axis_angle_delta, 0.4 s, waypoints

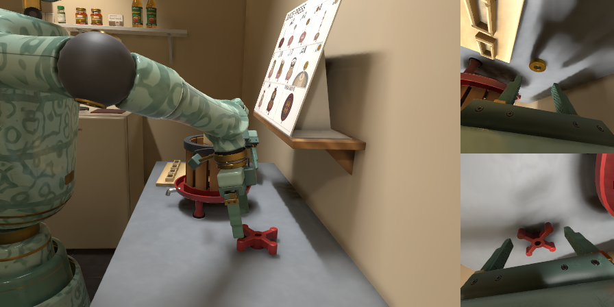R 583 -211 56, 20 -4 -98, 24 97 1, 104. L 644 161 63, 12 -61 -78, 98 19 0, 60. Base. Camera 485 -851 362, 10 96 -24, 99 -10 4

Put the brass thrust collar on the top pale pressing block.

left position: -0.2 -1.4 -4.6
base: 0.0 0.0 0.0
